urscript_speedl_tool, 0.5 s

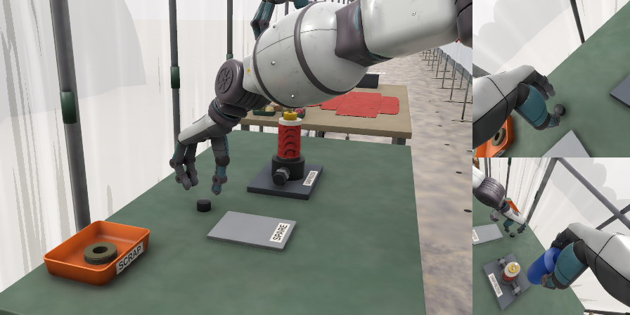R 117 61 1151, 0 100 0, -98 0 -20, 63, tips 22 15 153, 30 98 154, 6 99 155. L -70 346 898, 0 100 -1, 83 -1 -55, 48, tips 21 -24 153, 34 -92 155, 9 -92 154. Base. Camera 1171, 0 31 95, 100 -1 0

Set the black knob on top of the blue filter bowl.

speedl(in_tool([0.144, -0.002, -0.009, 0.00, 0.00, 0.00]), a=5) # right
rq_move(152) # right
set_thumb([0.000, 0.000, 0.000]) # right
set_index([0.000, 0.000, 0.000]) # right
set_middle([0.000, 0.000, 0.000]) # right
speedl(in_tool([0.001, -0.002, 0.000, 0.00, 0.02, -0.01]), a=5) # left
rq_move(151) # left
set_thumb([0.000, 0.000, 0.000]) # left
set_index([0.000, 0.000, 0.000]) # left
set_middle([0.000, 0.000, 0.000]) # left
set_base([0.000, 0.000, 0.000])
